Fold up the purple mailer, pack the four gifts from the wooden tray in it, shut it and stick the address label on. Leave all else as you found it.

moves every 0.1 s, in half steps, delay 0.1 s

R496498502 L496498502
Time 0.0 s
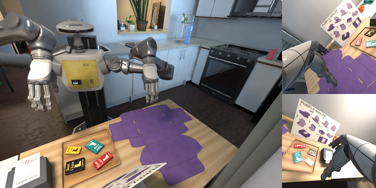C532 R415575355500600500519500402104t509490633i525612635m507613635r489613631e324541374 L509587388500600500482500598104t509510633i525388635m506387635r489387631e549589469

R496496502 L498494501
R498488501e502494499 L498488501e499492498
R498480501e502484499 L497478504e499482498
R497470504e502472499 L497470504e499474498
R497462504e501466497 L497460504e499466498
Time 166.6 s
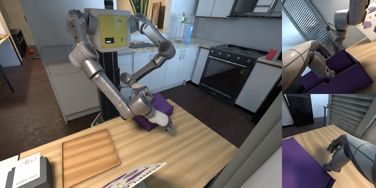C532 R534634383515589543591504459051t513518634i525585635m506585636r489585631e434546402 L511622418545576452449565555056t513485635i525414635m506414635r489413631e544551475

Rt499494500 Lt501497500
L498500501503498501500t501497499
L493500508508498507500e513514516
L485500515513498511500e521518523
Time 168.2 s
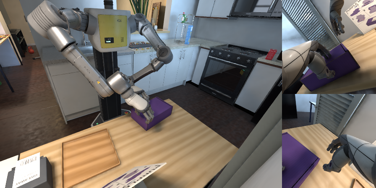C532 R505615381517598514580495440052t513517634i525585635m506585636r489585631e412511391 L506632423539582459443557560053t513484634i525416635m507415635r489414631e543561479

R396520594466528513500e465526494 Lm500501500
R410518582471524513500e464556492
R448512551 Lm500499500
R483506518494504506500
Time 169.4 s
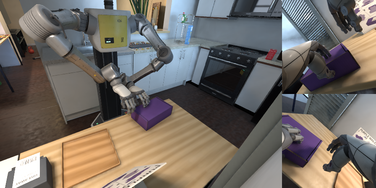C532 R485618397509599490568486428052t513517634i525585635m506585636r489585631e404514390 L506632423539583459443556560054t513484634i525414635m507414635r489414631e544561479

L500498504
R501498502
hold
hold
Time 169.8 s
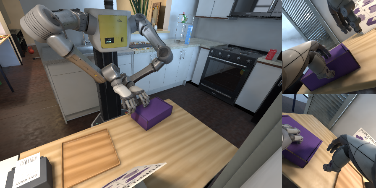C532 R486619397509599490568486428052t513517634i525585635m506585636r489585631e405514390 L506632423539583459443556560054t513484634i525414635m507414635r489414631e544561480

R513508525499502498500e507534501 L520476516507502505500
R524518546500506500500e524554503 L543456534513502511500
R531524558500508500500e542556507 L570458551518502517500e597432541
R531520554500506500500e548542509 L585476561523502522500e604428560
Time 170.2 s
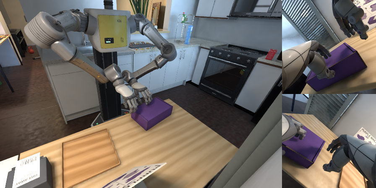C532 R488621403509599490566486426052t513517634i525585635m506585636r489585631e407519390 L511627428534587464441550564054t513485634i525414635m507414635r489414631e550556481

R522512536 L592484566527504524500e606420575
L590486567527504524500e602416584
L588484567527504524500e592412592
R496500500 L583488562526502523500e577420593
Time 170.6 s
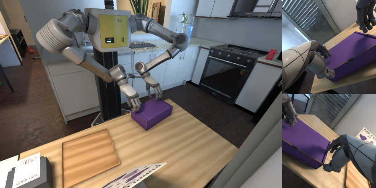C532 R492624408509599490565486425052t513517634i525585635m506585636r489585631e413525391 L529625441518596479436527572054t513485634i525414635m507414635r489414631e571541495

R496514502 L554506542519502515500
R498528501 L523524517
R498530501 L501530502
R497524499 L496524497
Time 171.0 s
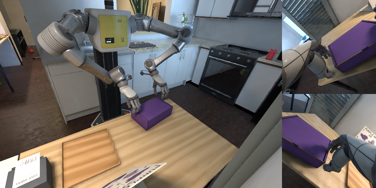C532 R492627408509599490565486425052t513517634i525585635m506585636r489585631e413528392 L538627449509599490436514575054t513485634i525414635m507414635r489414631e581532508

R496524502e509516504 L498520501
R496530502 L498526501
L500526500
R498526496 L502524499
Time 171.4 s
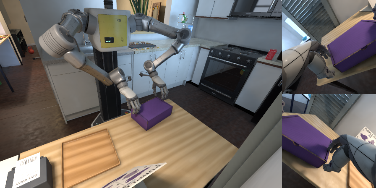C532 R492629409511599487565483426053t513517634i524586635m506585636r489585631e414530392 L537629449510599487436517575055t513485634i524413635m507414635r489414631e580535508

hold
Ri501498502
R496524497506502506500 Li501501502
hold
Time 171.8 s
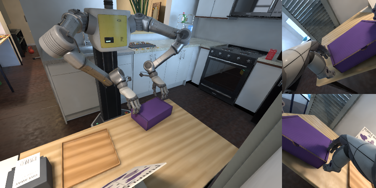C532 R492629409512598487564482426052t513517634i524585635m506585636r489585631e413531392 L537629448511598486436518575055t513485634i524413634m507414635r489414631e580536509

Li502501502
hold
R497526499e474536502 Li502501501
Re443574508
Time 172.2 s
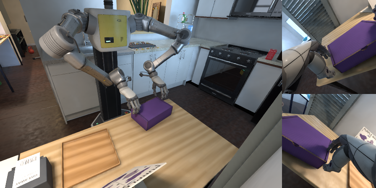C532 R492628409513598486564481425052t513517634i525584635m506585636r489585631e413531392 L537629448511598486436518575055t513485634i524414635m507414635r489414631e580536509

Re429594515 Li502501501
Re431598523
Re436598532
Re440602541
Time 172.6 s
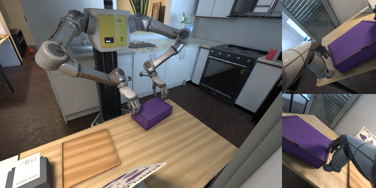C532 R492628409512598486564482425052t513517634i524585635m506585636r489585631e400547395 L537629448511598486436518574055t513485634i524414636m507414635r489414631e580536509

Ri502499501e448600548
R497526499e455600556
Re461600564 Li502501501
R500526500e468600572
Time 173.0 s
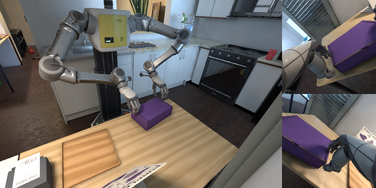C532 R492628409512598487564482425052t513517634i525585636m506585636r489585631e389566403 L537629448511598486436518574055t513485634i525414636m507414635r489414631e580536509

Re476598578
Re485596587
Ri501499501e494594594
R500526500506498506500e502590601
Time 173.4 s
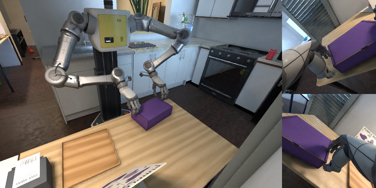C532 R492628408512598487564482425052t513517634i525585636m506585636r489585631e383585418 L537629448511598486436518574055t513485634i525414636m507414635r489414631e580536509

R497512499t501503500i500496500m500496500r500497500e507564578 L502510499t501497500i501504500m500503500r500503500e499490494
R496486497t501507500i500492500m500493500r500493500e510526531 L502484499t501495500i500505500m500505500r500505500e504472495
R474466477500502504500t502510500i500488499m500490500r500490500e486492494 L495464487508512502500e507454496
R435456451495502498500t501504500i500494500m500495500r499496500e438472481 L482452471507532501500t501496500i500505499m500505500r500504500e505438493
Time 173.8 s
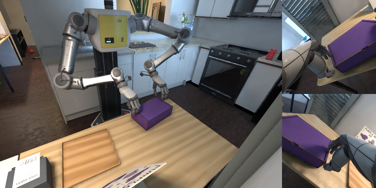C532 R492627408510599489565485425043t514521634i525580636m506580636r489581631e383598433 L538627448510599488436515575048t513481634i525418636m507418635r489417631e581534508

R401458433490504494500t501503500i500496500m500495500r499496500e399460486 L469456460506552499500t500497500m500503500e503432489
R387464424488504490500m500499500e387454492 L466462453506562499500t500494500i500504500m500501500e501434488
R391466420488504490500t501509498i499493498m500497499e388448498 L467466447507564501500t500501500i500500501m500501500e498436488
R395470418488502490500t500501500i500499500m500499500e393446503 L472470443507564501500t499500500e494440485
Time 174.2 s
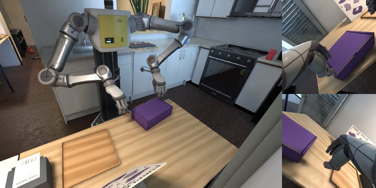C532 R473619393515597481562476425032t515526634i525574636m506574636r488575631e366591430 L532619439507599490467512594039t514476634i525422635m507421635r489420631e581521506

R398470419488502490500t500502500i500498500m500498500e398444509 L472470443507564501500i500499500e490444481
R397470421486504491500t500507498i500496499m500497499e406442514 L470470444507566501500e485450476
R395468422486504491500t500499501i500501500m500501500 L485472451505566502500e490454485
R395470422486504491500 L512480464505564502500e497470499
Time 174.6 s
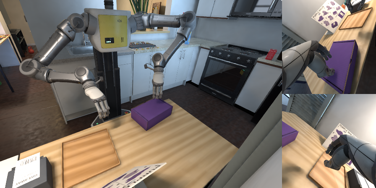C532 R452612376520594473559466426022t516532633i524569634m506572635r488575631e344579432 L526613427503600494512506599040t514478634i525421636m507422635r489420631e579509502

R395468422488504490500 L541490476507564501500
R397468421488504490500 L561496483507564501500
R397468421486504491500 L571498489505566502500
R397470421486506491500 L574500490505564502500
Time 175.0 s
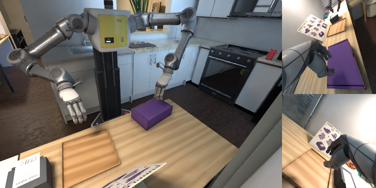C532 R431605359526590465555457428030t515528635i525573635m506574635r488575631e329567437 L534611422501600497554502584040t514478634i525421636m507422635r489420631e579505503

R397470421486506491500 L560500493505550502500
R396470420485504490500 L532500496504526500500m500499500
R397470421485504490500 L507502501502508499500
R395470422488504490500 L499500503
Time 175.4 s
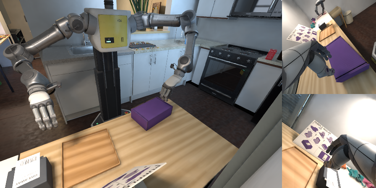C532 R410599342531585457550447432030t515528635i525573635m506574635r488575631e321562443 L544611421500600500576500565041t514478634i525421636m507421635r489420631e579508502

R398476432488506490500
R405486449486506491500
R417518492486506491500
R432552543486504491500
